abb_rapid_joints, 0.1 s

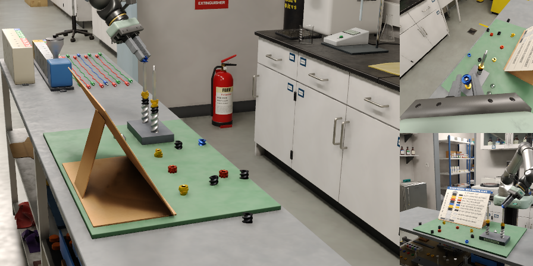R joints -44 44 -20 82 -37 54 -77, 649 196 252, 43 -53 -73, -78 -63 0, 21. Torso joints 587. Base. Camera 97 -1693 661, 35 88 -32, 93 -36 1
MoveAbsJ [-44.2,44.2,-19.9,82.5,-36.6,53.9,-76.6], vmax, fine, tool0;
g_MoveTo 21.4;
Set_torso [587.1];
Set_base [0.0,0.0,0.0];

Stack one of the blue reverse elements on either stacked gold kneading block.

MoveAbsJ [-44.2,45.9,-20.0,83.0,-37.0,52.2,-75.0], vmax, fine, tool0;
g_MoveTo 0.0;
Set_base [0.0,-0.1,0.0];
